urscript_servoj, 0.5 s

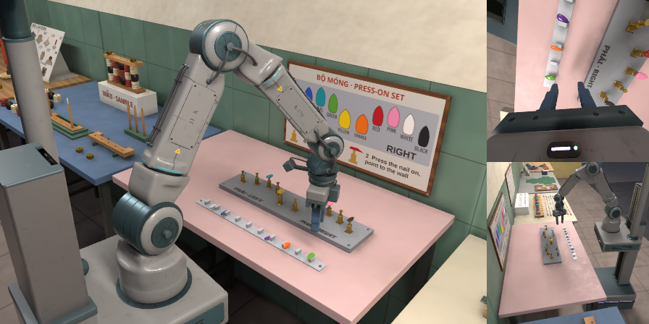R joints -7 25 -22 117 14 40 37, 488 -86 912, 0 0 -100, 87 49 0, 38. Torso joints 500. Base. Camera -279 -731 1581, 56 69 -45, 78 -63 1
servoj([-0.1180, 0.4368, -0.3814, 2.0483, 0.2505, 0.7022, 0.6374])
rq_move(166)
set_torso([0.500])
set_base([0.000, 0.000, 0.0000])

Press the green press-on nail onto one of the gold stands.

servoj([-0.1194, 0.4311, -0.4516, 2.1655, 0.3226, 0.6111, 0.8262])
set_base([0.000, 0.000, -0.0001])
